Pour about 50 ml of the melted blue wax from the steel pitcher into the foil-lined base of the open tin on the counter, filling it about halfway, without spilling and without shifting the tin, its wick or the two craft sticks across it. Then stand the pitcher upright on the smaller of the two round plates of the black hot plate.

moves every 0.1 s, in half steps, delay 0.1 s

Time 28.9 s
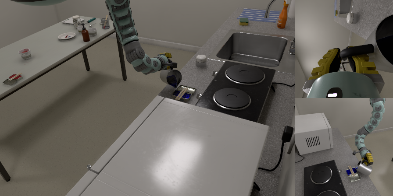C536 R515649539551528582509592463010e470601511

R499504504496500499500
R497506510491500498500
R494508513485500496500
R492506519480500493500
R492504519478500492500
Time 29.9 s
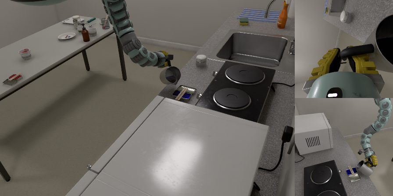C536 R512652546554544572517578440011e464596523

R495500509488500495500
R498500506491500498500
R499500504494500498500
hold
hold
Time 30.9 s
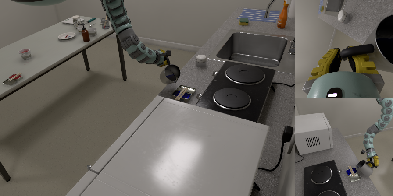C536 R512652548555549567520570432011e462593527

hold
hold
hold
hold
R500494500496500499500
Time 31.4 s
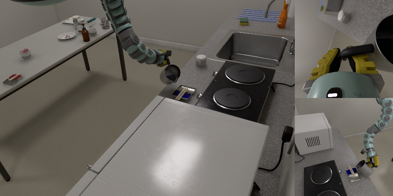C536 R512652548555549567520570432011e462593527

R501488498491498498500e503486518
R502480491484498494500e501478524
R505474475478496492500
R506468455472492490500
R513468429469488487500
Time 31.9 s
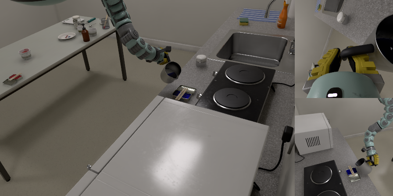C536 R512648546556554563523562425011e462589531

R522474409468484486500e498504456
R530480400469482487500e493520428
R544484396472480487500e509528416
R555488397473480485500e531528416
R564496405476482485500e542528413
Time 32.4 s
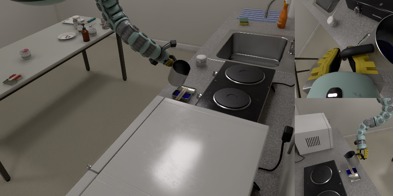C536 R518642523554564555541537417011e462590519

R572502414478484486500e546524408
R583504424479484488500e560518414
R591508433480486486500e573512426
R597512444480488486500e580508437
R600518456480488486500e583502445
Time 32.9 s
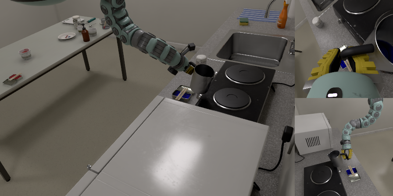C536 R539643502554567551557516419011e477596496

R594520469482490487500e581498456
R583522479483492489500
R567524486486496488500
R550522493489496491500
R531518497491498495500
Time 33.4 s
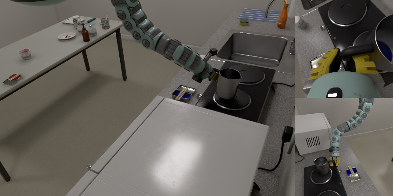C536 R562648493557567547564499423011e498595484

R518512500
R506508502
R503502500
hold
hold
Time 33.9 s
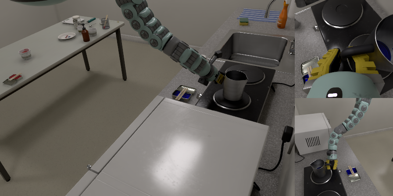C536 R567651493558568545565495424011e504594481

hold
R500502503500500497500
R500506503
R499508504500502497500
R502506504
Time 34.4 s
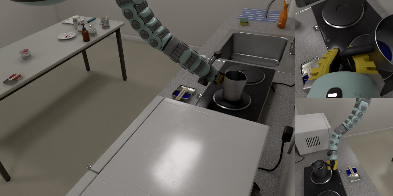C536 R567652494558567546565495424011e504594481

R502506504500502500500
hold
R500502500
hold
hold
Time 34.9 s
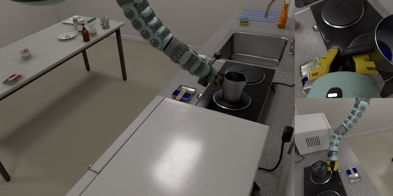C536 R567654494559567545564495423011e505594481

hold
R499502502500502500523
hold
R500502500500500500500
hold
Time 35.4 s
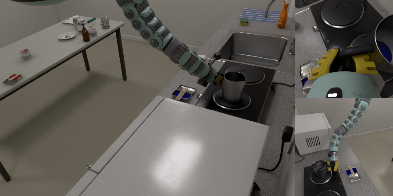C536 R567654494560567545563495423010e504594482

R500500500
hold
hold
hold
R497498497
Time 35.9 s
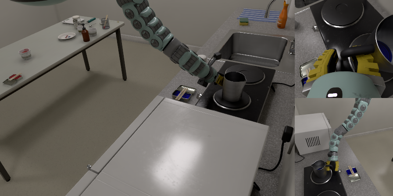C536 R567654494560567545563495423031e505594481

R494492495
R488484487
R482474477
R472464468
R464454462501500498500
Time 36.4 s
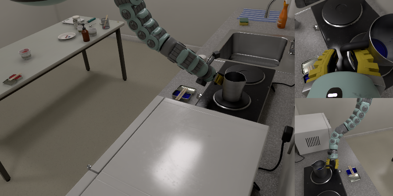C536 R565651492559567545563495423031e500595482

R459446455e457496492
R457444455
R461446456503500500540
R464454462503498500540
R472460465501498498540
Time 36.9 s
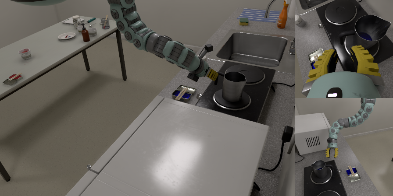C536 R554637481560567544563495423031e488594480

R476466472501500498540
R483476480503500500540
R489486488502500501540
R496492492500500500537
hold
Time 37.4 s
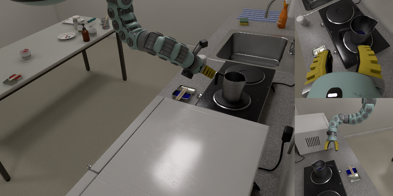C536 R548630475560567545563495423059e484592477

hold
R500498500
hold
hold
hold
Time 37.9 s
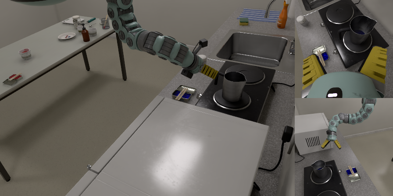C536 R548629474560567545563495423087e484592476

hold
hold
hold
hold
hold
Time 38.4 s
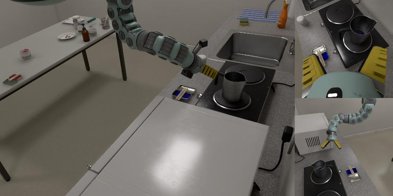C536 R548629474560567545563495423087e484592476

hold
hold
hold
hold
hold
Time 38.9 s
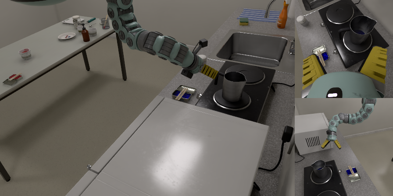C536 R548629474560567545563495423087e484592476

hold
hold
hold
hold
hold
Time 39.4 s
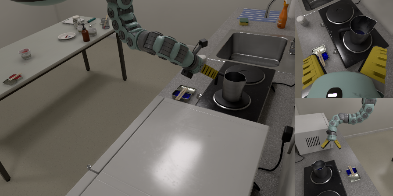C536 R548629474560567545563495423087e484592476

done
